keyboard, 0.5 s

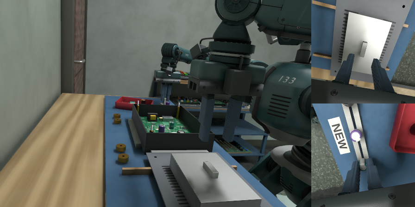R 64 224 1007, 0 100 1, -98 1 -22, 14. L 119 136 373, 0 100 -1, 98 0 21, 34. Base. Camera 272, 2 24 97, 100 -10 0

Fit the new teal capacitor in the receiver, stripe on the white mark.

R> a7 r59 s65 x14
